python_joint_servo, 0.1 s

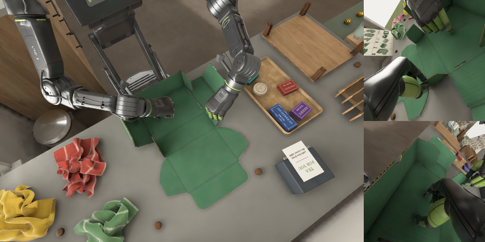R joints 34 21 -43 90 65 -76 -47, 440 -34 17, 0 1 -100, 5 100 1, 29, tips 15 16 124, 15 78 125, 6 43 75, -10 40 66, -22 40 59. L joints 53 25 -49 64 80 -70 -70, 574 121 54, 17 0 -99, -3 100 0, 0, tips 15 -41 124, 16 -54 126, 6 -43 68, -10 -40 60, -21 -39 54. Torso joints 409. Base. Camera 795 -122 741, -36 16 -92, 53 84 -6
right.servo_j([0.599, 0.364, -0.750, 1.564, 1.133, -1.326, -0.819])
right.gripper.move(0.029)
right.move_thumb(0.015, 0.016, 0.124)
right.move_index(0.015, 0.078, 0.125)
right.move_middle(0.006, 0.043, 0.075)
right.move_ring(-0.010, 0.040, 0.066)
right.move_little(-0.022, 0.040, 0.059)
left.servo_j([0.927, 0.430, -0.848, 1.123, 1.401, -1.227, -1.223])
left.gripper.move(0.000)
left.move_thumb(0.015, -0.041, 0.124)
left.move_index(0.016, -0.054, 0.126)
left.move_middle(0.006, -0.043, 0.068)
left.move_ring(-0.010, -0.040, 0.060)
left.move_little(-0.021, -0.039, 0.054)
torso.move(0.409)
base.move(0.000, 0.000, 0.000)

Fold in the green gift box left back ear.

right.servo_j([0.585, 0.366, -0.755, 1.537, 1.128, -1.312, -0.845])
right.gripper.move(0.038)
right.move_thumb(0.010, 0.009, 0.124)
right.move_index(0.014, 0.079, 0.125)
right.move_little(-0.021, 0.040, 0.059)
left.servo_j([0.929, 0.431, -0.849, 1.124, 1.400, -1.230, -1.220])
left.move_thumb(0.017, -0.062, 0.115)
left.move_index(0.020, -0.032, 0.115)
left.move_middle(0.006, -0.043, 0.065)
left.move_ring(-0.010, -0.041, 0.057)
left.move_little(-0.021, -0.040, 0.053)
